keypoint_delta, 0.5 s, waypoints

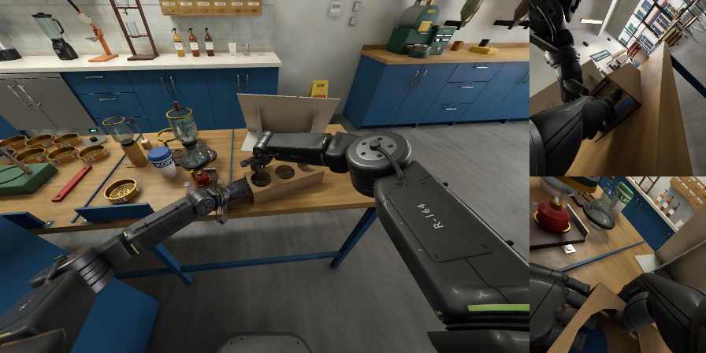R -32 487 509, 3 99 -10, -36 11 93, 0, tips 14 39 101, 17 50 105, 4 51 104, -10 51 102, -23 50 92. L -65 542 447, 33 86 38, -68 50 -54, 0, tips 54 -80 67, 19 -68 89, 4 -72 94, -11 -66 89, -26 -58 77. Base. Head 0 44. Camera 1329, 0 70 72, 100 0 0

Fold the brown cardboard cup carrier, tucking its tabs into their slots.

R501501498500500500500501500t504515493i499485493m500497499r500495499l499496499 L497509498508496505507495505t500500500i500500500m501505502r500499500l500500500 B500500500 E500500
